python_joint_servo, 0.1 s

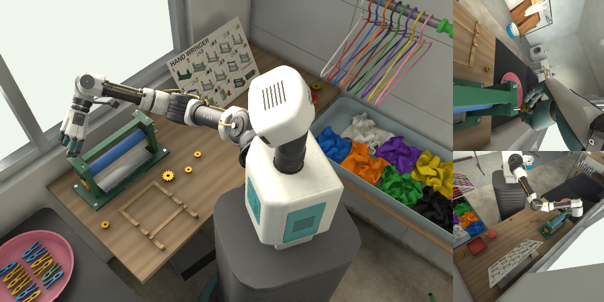R joints 37 55 73 97 -88 -98, 532 -476 222, 54 9 -84, 10 98 17, 17, tips 15 31 124, 24 64 125, 6 63 125, -10 43 56, -22 42 50. Torso joints 364. Base. Camera 302 469 1255, -19 -59 -78, -95 31 0
arm.servo_j([0.640, 0.959, 1.269, 1.695, -1.534, -1.706])
arm.gripper.move(0.017)
arm.move_thumb(0.015, 0.031, 0.124)
arm.move_index(0.024, 0.064, 0.125)
arm.move_middle(0.006, 0.063, 0.125)
arm.move_ring(-0.010, 0.043, 0.056)
arm.move_little(-0.022, 0.042, 0.050)
torso.move(0.364)
base.move(0.000, 0.000, 0.000)

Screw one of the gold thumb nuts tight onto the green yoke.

arm.servo_j([0.596, 0.977, 1.294, 1.721, -1.484, -1.724])
arm.gripper.move(0.002)
arm.move_thumb(0.018, 0.050, 0.118)
arm.move_index(0.022, 0.053, 0.122)
arm.move_middle(0.006, 0.054, 0.120)
base.move(0.000, 0.000, 0.001)
